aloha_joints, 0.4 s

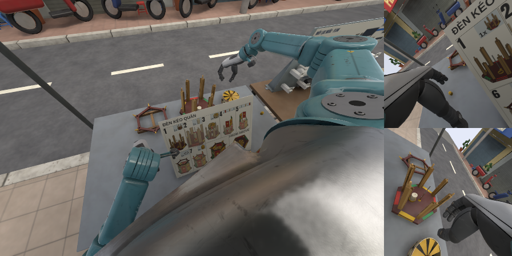R joints 70 79 -80 66 116 -51 -49, 460 -576 212, -4 -5 -100, 91 40 -5, 28, tips 15 26 124, 24 69 125, 7 69 125. L joints 19 -1 -59 116 -20 -105 51, 345 -27 159, 0 0 -100, -100 0 0, 96, tips 15 12 123, 21 -106 124, 4 -106 125. Torso joints 404. Base. Head -38 56. Camera 94 -44 648, 44 -34 -83, -62 -79 0
[0.330, -0.022, -1.021, 2.032, -0.343, -1.830, 0.895, 1.00, 0.015, 0.012, 0.123, 0.021, -0.106, 0.124, 0.004, -0.106, 0.125, 1.226, 1.382, -1.391, 1.157, 2.019, -0.883, -0.859, 0.29, 0.015, 0.026, 0.124, 0.024, 0.069, 0.125, 0.007, 0.069, 0.125, 0.404, 0.000, 0.000, 0.000, -0.668, 0.983]

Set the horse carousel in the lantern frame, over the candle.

[0.330, -0.023, -1.022, 2.033, -0.344, -1.832, 0.894, 1.00, 0.015, 0.012, 0.123, 0.021, -0.106, 0.124, 0.004, -0.106, 0.125, 1.103, 1.363, -1.454, 1.038, 2.141, -0.652, -0.780, 0.29, 0.015, 0.025, 0.124, 0.024, 0.069, 0.125, 0.007, 0.068, 0.125, 0.404, 0.000, 0.000, 0.000, -0.668, 0.983]
